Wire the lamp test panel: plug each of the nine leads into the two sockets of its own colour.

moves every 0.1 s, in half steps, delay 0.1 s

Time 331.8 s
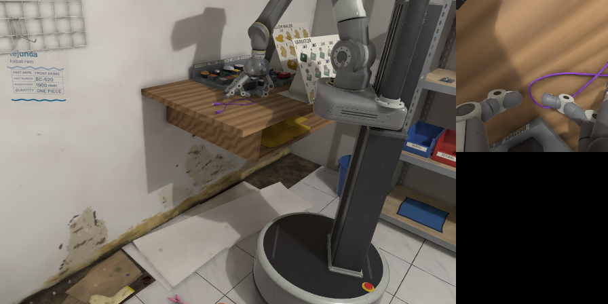C527 R534617616500600500401500484030t500472658i530625657m500526660r470622660e583468585

R500464500
R500450500i500503497
R500446500i500503497
R500466500
R500490500
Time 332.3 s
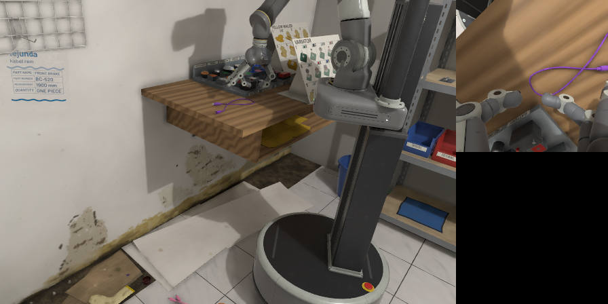C527 R534606616499600500401500484030t500472658i530623659m500526660r470622660e589464579

hold
hold
R500500498
hold
hold
hold
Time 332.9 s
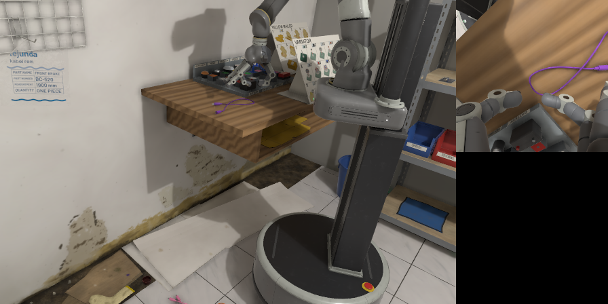C527 R533605616500600500401500484030t500472658i530623659m500526660r470622660e589464578

hold
R488502486490502504500t500501500i500502498m500499500r500503497
R479502472480506510500t500504499i500500499m500494498r500501499
R481498472472508517500t500501500i500502498m500499500r500503497
R484492476465508525500t500504498i500501499m500494497r500501499
R482492476461512527500t500502500i500505495m500499501r500504496
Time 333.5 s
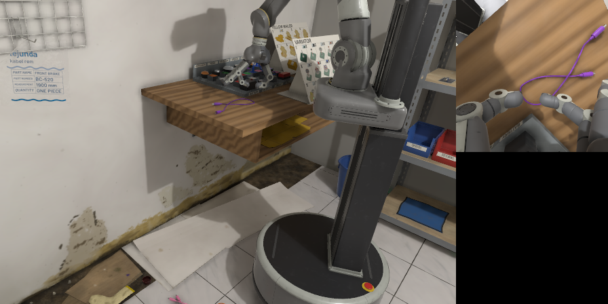C527 R529605609488597480401486491025t500474657i530620661m500523659r470620661e591465583

R475496473457518527500t500501499i500504496m500497499r500503497
R465502469456524523500t500504499i500501499m500493498r500500499
R459510465452532517500t500501500i500505496m500499500r500505496
R449520455446542509500t500503499i500503497m500495499r500503497
R439528447444548505500t500499501i500505496m500504502r500509492
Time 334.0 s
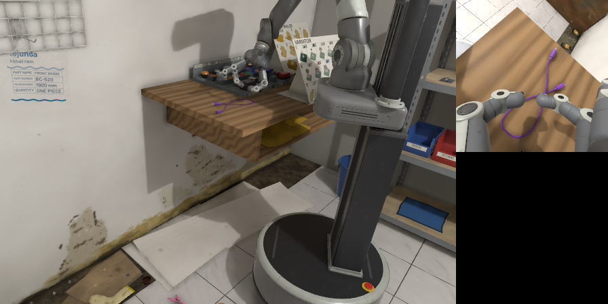C527 R520605600465580451407472521017t500477657i530620662m500518658r470619662e593470597

R437534441446544509500i500505496m500504502r500505496e502570602
R443536439454536513500t500499501i500505496r500503497
R455534445466526515500i500504496r500503497
R465530457480518512500
R482518476492512506500r500502498
